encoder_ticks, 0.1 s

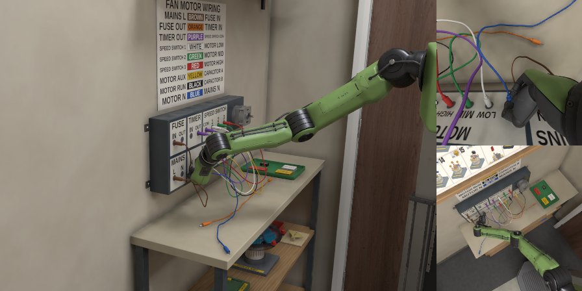R joints 19 50 53 -77 -81, 339 -755 157, -39 -91 -13, 21 6 -98, 1, tips 20 35 107, 18 56 108, 7 44 64, -10 42 57. Torso joints 846. Base. Camera 1445 285 647, -74 -62 -25, -65 76 2
2267,2616,2647,1176,1128,1,20,35,107,18,56,108,7,44,64,-10,42,57,846,0,0,2048

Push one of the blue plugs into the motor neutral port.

2266,2617,2645,1178,1128,5,17,31,108,17,63,108,7,43,71,-10,40,66,846,0,0,2048
